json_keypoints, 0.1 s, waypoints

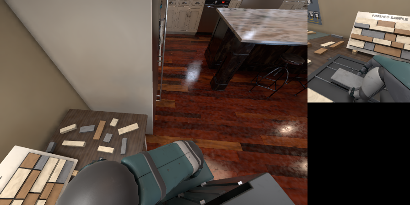R -57 450 857, -49 24 -84, 43 90 0, 23, tips 14 20 124, 15 72 125, 6 45 62. Base. Camera 10 149 1573, 57 -20 -80, -33 -94 0
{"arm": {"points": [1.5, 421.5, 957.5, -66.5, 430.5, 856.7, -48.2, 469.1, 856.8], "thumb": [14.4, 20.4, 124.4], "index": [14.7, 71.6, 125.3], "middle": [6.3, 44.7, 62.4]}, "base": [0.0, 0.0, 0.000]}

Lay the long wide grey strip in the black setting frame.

{"arm": {"points": [2.7, 421.7, 950.1, -62.3, 437.2, 849.4, -50.2, 462.7, 849.5], "thumb": [16.4, 35.5, 121.4], "index": [16.7, 57.6, 122.3], "middle": [6.3, 44.7, 62.3]}, "base": [0.7, 0.0, 0.000]}
